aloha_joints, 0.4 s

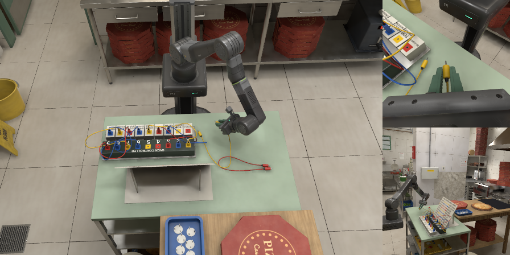R joints -36 58 74 -5 97 -10, 443 175 103, -56 -50 -66, -71 70 7, 14. Torso joints 537. Base. Camera 1490 17 1536, -58 1 -81, 3 100 -1
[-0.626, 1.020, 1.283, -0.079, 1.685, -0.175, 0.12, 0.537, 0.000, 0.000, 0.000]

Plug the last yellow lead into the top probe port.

[-0.729, 0.966, 1.238, -0.215, 1.723, -0.398, 0.00, 0.537, 0.000, 0.000, 0.000]
